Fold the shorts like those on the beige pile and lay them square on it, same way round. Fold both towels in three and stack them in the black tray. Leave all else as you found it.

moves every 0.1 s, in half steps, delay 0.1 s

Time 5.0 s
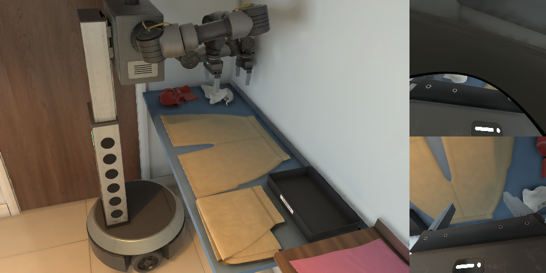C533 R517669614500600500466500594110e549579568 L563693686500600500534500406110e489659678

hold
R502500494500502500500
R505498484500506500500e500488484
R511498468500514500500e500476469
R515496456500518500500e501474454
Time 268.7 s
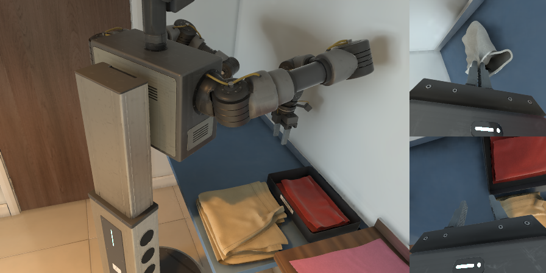C533 R582682528500600500533500406050e608581483 L544693621526575560470566431004e482606605

L495436475499510502500e497436500
L493436474499510502500e498428496
L493436474497510503500e497430495
L493434471497510503500e495424491
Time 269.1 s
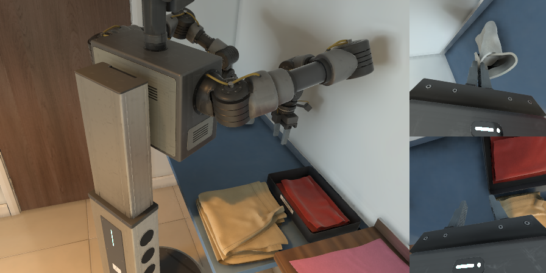C533 R582682528500600500533500406050e608581483 L543680616530576557465565432004e481594606

L491434472497510503500e494424488
L490436471497510503500e489432491
L490438471496510502500e487430487
L490438471497510500500e487424481
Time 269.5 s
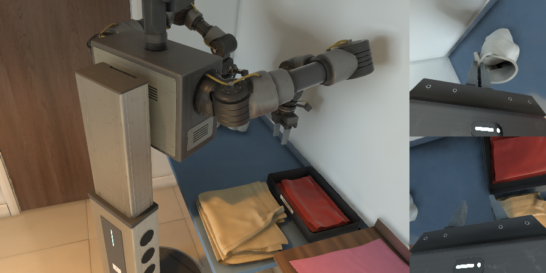C533 R582682528500600500533500406050e608581483 L541667610533578554459563434004e479580604

L490438471497510503500e483430483
L487436469497510503500e479440488
L487438469497510503500
L486438470499510502500
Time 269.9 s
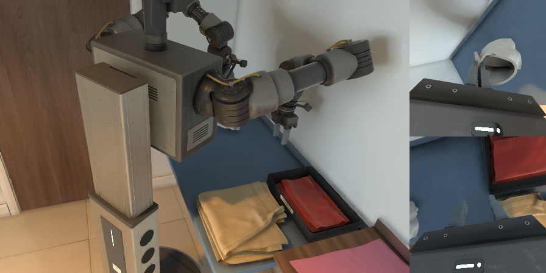C533 R582682528500600500533500406050e608581483 L538653603536579550453561436004e474563601

L487440469497510503500e475440483
L485440467497510503500e473430473
L485438465497510503500e470434473
L483440463496510502500e467448483
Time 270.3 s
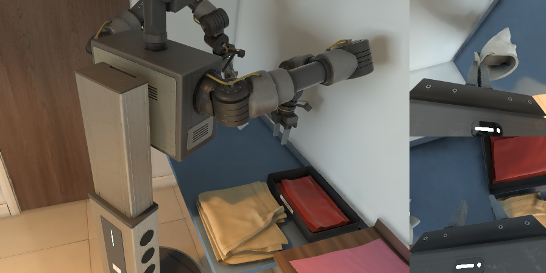C533 R582682528500600500533500406050e608581483 L536643598537580546449560438004e471554597

L484442466496510502500e466454488
L484448472499510502500
L486456476499508502500
L491468480499506502500
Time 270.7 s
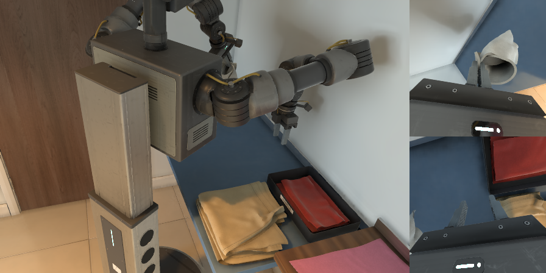C533 R582682528500600500533500406050e608581483 L533631591540581542444558441004e464544594

L494476485499504502500
L496486492
hold
hold
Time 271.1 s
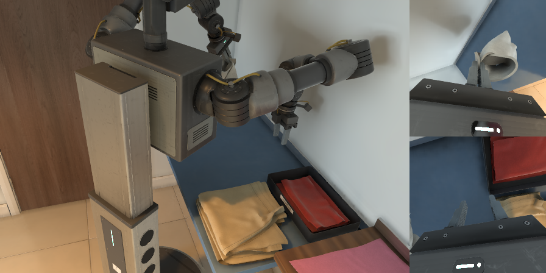C533 R582682528500600500533500406050e608581483 L531626588540582541442557442004e461541593

hold
hold
hold
hold
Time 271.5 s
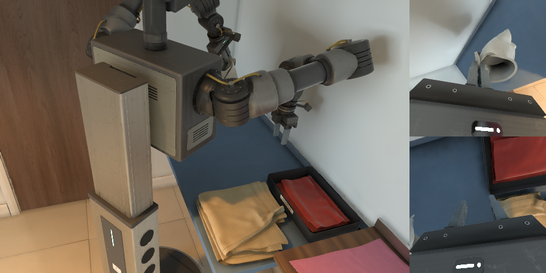C533 R582682528500600500533500406050e608581483 L531626588540582541442557442004e461541593

hold
hold
hold
hold
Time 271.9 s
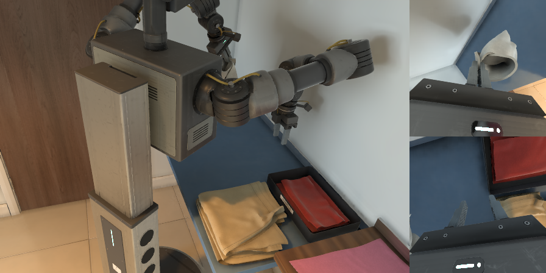C533 R582682528500600500533500406050e608581483 L531626588540582541442557442004e461541593

hold
hold
hold
hold
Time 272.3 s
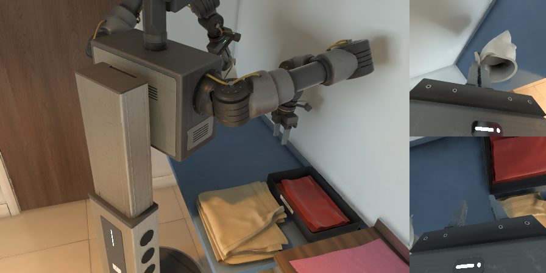C533 R582682528500600500533500406050e608581483 L531626588540582541442557442004e461541593

hold
hold
hold
hold
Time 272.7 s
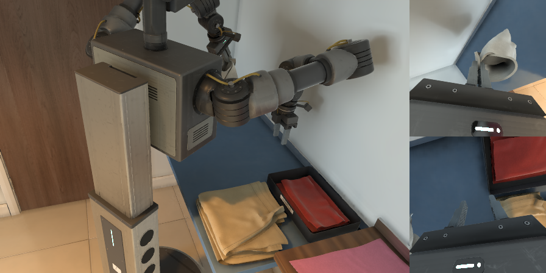C533 R582682528500600500533500406050e608581483 L531626588540582541442557442004e461541593

hold
hold
hold
hold
hold
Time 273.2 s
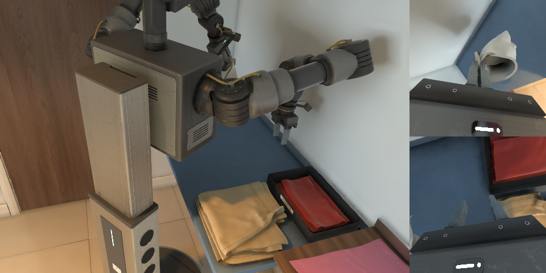C533 R582682528500600500533500406050e608581483 L531626588540582541442557442004e461541593

hold
hold
hold
hold
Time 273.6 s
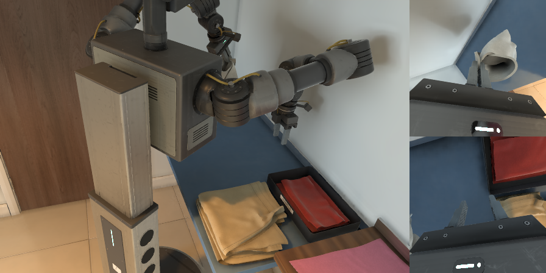C533 R582682528500600500533500406050e608581483 L531626588540582541442557442004e461541593

hold
hold
hold
hold
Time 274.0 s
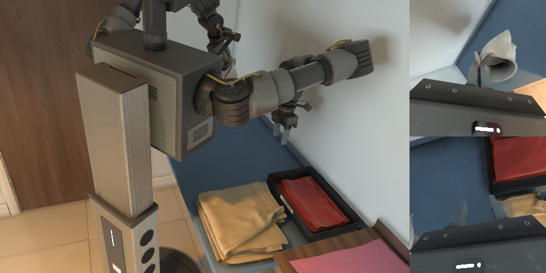C533 R582682528500600500533500406050e608581483 L531626588540582541442557442004e461541593

hold
hold
hold
hold
hold
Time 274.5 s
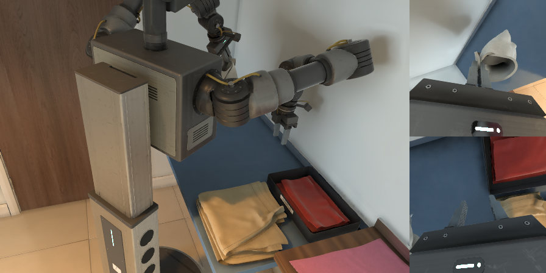C533 R582682528500600500533500406050e608581483 L531626588540582541442557442004e461541593

hold
L503502500
L508506499
L517510498500502500500
L523512498
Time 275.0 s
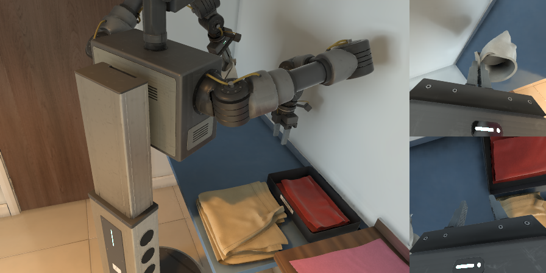C533 R582682528500600500533500406050e608581483 L532626588540582541442557442004e462541593

L527514496
L529518496
L531520494
L531522494
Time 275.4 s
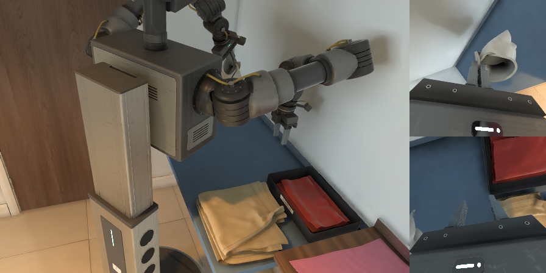C533 R582682528500600500533500406050e608581483 L537629588540582540442557442004e467544592

L531524494
L531524494
L529524493
L528524491
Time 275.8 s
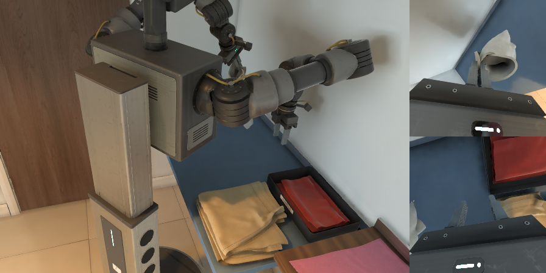C533 R582682528500600500533500406050e608581483 L543634586540582540442557442004e473548591

L526524490e528516484
L526526490
L526526490
L526526490
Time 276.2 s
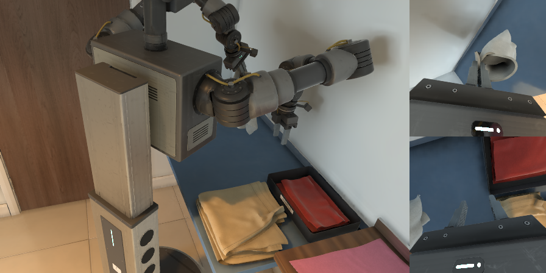C533 R582682528500600500533500406050e608581483 L549639585541582540442557442004e479552588

L523528490
L520528488
L511528483
L501528480
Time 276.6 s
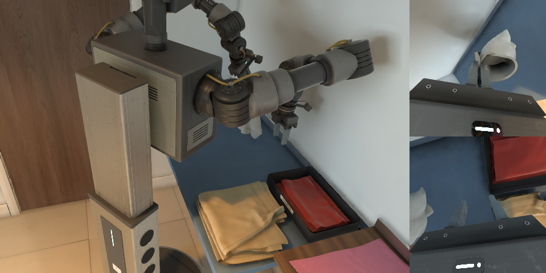C533 R582682528500600500533500406050e608581483 L554645583541582540442557442004e485557586

L489524476
L481520476
L473518476
L472518477
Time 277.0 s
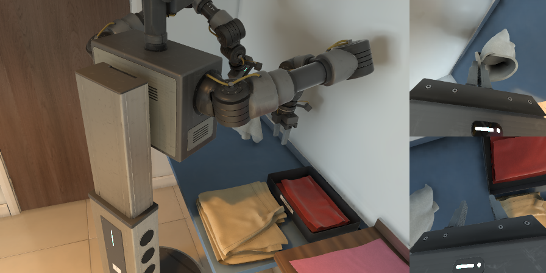C533 R582682528500600500533500406050e608581483 L553650578541582540442557442004e488559585

L470518480e506498492
L470518483
L469518488
L468520489
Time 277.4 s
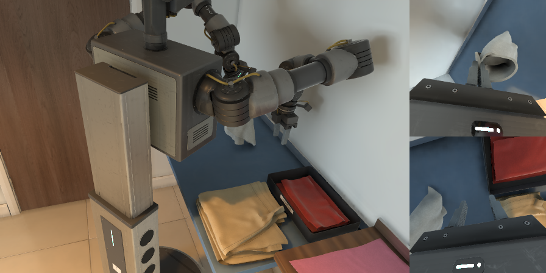C533 R582682528500600500533500406050e608581483 L547654574541582540442558442004e489560584

L468518489
L468518489
L471516492
L474512494
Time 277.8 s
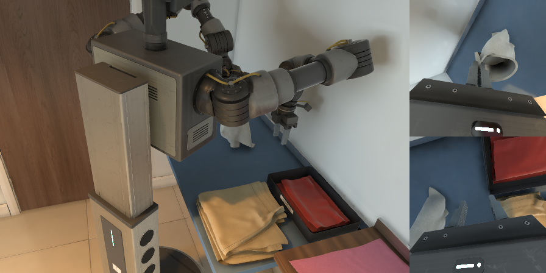C533 R582682528500600500533500406050e608581483 L541658572541582540442557442004e490561584

L480510496
L485508496
hold
hold
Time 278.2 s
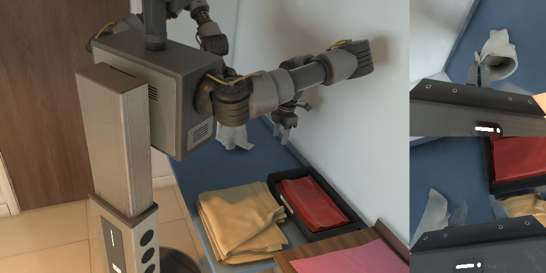C533 R582682528500600500533500406050e608581483 L536660571541582540442557442004e490562584

hold
hold
hold
hold
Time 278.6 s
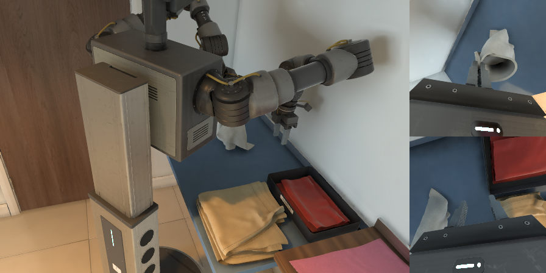C533 R582682528500600500533500406050e608581483 L536660571541582540442557442004e490562584

hold
hold
hold
hold
